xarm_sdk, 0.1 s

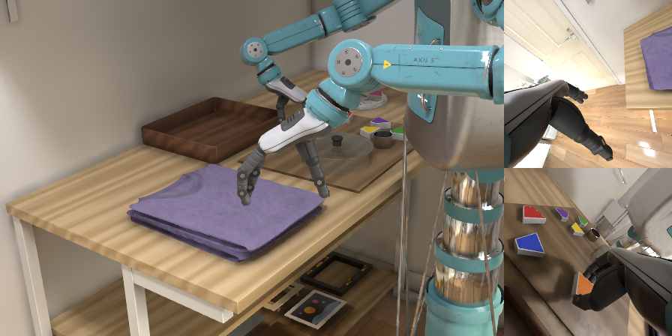R 355 -381 50, 0 0 -100, -90 44 0, 36, tips 15 18 125, 21 69 125, 4 69 126. L 430 390 233, 0 0 -100, -100 0 0, 96, tips 15 12 123, 21 -106 124, 4 -106 125. Base. Camera 487 1346 698, -1 -91 -40, -100 2 -4
right.set_servo_cartesian([355.5, -381.3, 49.9, -180.0, -0.2, -116.1])
right.set_gripper_position(315)
right.move_thumb(15.4, 18.1, 124.5)
right.move_index(20.6, 68.9, 125.5)
right.move_middle(3.7, 68.6, 125.7)
left.set_servo_cartesian([429.9, 389.8, 233.4, 180.0, 0.0, -90.0])
left.set_gripper_position(850)
left.move_thumb(15.2, 12.0, 123.1)
left.move_index(21.2, -105.7, 124.2)
left.move_middle(4.1, -106.2, 125.3)
base.move(0.0, 0.0, 0.0)

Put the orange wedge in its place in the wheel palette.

right.set_servo_cartesian([355.4, -381.2, 87.8, -180.1, -0.2, -116.2])
right.set_gripper_position(187)
right.move_thumb(16.2, 35.6, 121.3)
right.move_index(20.3, 59.4, 123.4)
right.move_middle(4.1, 61.6, 123.4)
left.set_servo_cartesian([429.7, 389.8, 233.5, 180.0, 0.0, -90.0])
base.move(-0.2, 0.1, 0.0)
